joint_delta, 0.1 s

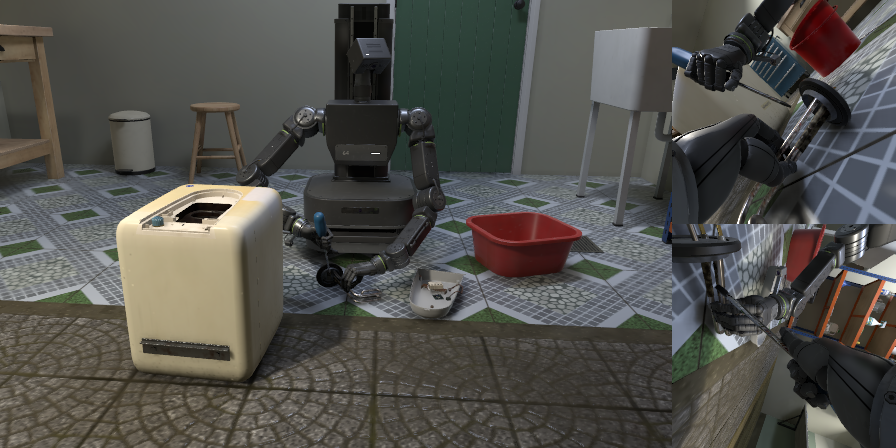R joints 35 42 -55 87 119 -27 -142, 572 -98 169, 82 35 -46, -35 93 8, 0, tips 53 82 65, 19 39 46, 5 26 53, -9 23 52, -24 35 62. L joints 28 11 -47 55 108 -39 -98, 514 -41 28, 20 -48 -85, -22 83 -52, 0, tips 14 -32 103, 18 -47 105, 4 -42 104, -10 -39 102, -23 -45 91. Torso joints 49. Base. Camera 2111 3 779, -95 -5 -31, -5 100 0

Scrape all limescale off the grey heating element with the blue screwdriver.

R421456615478575395284500t501499501i500503500m500502496r499502496l500500497 L495495507489506496479499t500464479i498525487m501518487r501506497l502502499 B500500500
